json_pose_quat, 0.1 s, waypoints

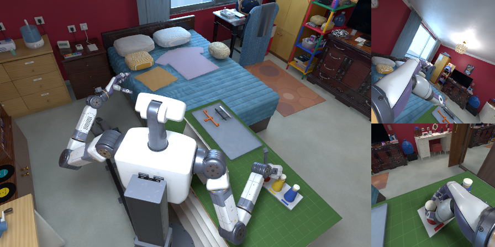R 373 -559 141, 64 3 -76, 3 -100 -2, 19, tips 16 22 124, 15 67 126, 6 46 62, -10 44 55, -22 42 51. L 523 319 464, 47 -87 -16, -83 -37 -42, 96, tips 15 12 123, 21 -106 124, 4 -106 125, -13 -107 122, -28 -104 102. Base. Camera -508 -208 1276, 69 13 -71, 21 -98 3
{"right": {"position": [0.373, -0.559, 0.141], "rotation": [0.013, -0.939, -0.012, -0.344], "gripper": 0.019, "thumb": [0.016, 0.022, 0.124], "index": [0.015, 0.067, 0.126], "middle": [0.006, 0.046, 0.062], "ring": [-0.010, 0.044, 0.055], "little": [-0.022, 0.042, 0.051]}, "left": {"position": [0.523, 0.319, 0.464], "rotation": [0.200, 0.555, -0.524, 0.615], "gripper": 0.096, "thumb": [0.015, 0.012, 0.123], "index": [0.021, -0.106, 0.124], "middle": [0.004, -0.106, 0.125], "ring": [-0.013, -0.107, 0.122], "little": [-0.028, -0.104, 0.102]}, "base": [0.000, 0.000, 0.000]}

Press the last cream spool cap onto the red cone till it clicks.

{"right": {"position": [0.373, -0.559, 0.143], "rotation": [0.014, -0.939, -0.012, -0.343], "gripper": 0.034, "thumb": [0.015, 0.009, 0.124], "index": [0.015, 0.083, 0.126], "middle": [0.006, 0.047, 0.065], "ring": [-0.010, 0.043, 0.057], "little": [-0.022, 0.042, 0.053]}}
